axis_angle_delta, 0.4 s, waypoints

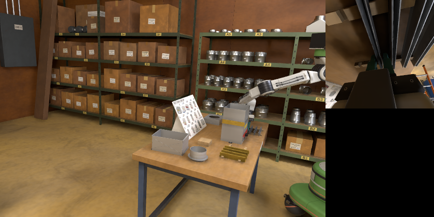R 602 -366 26, 24 24 -94, -71 71 0, 22. Base. Camera 1842 1213 604, -30 -93 -22, -95 30 4

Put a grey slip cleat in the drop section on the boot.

position: 0.0 0.0 -0.1; rotation: -0.94 -0.29 -0.16 0.1; gripper: 0.0
base: 0.0 0.0 0.0
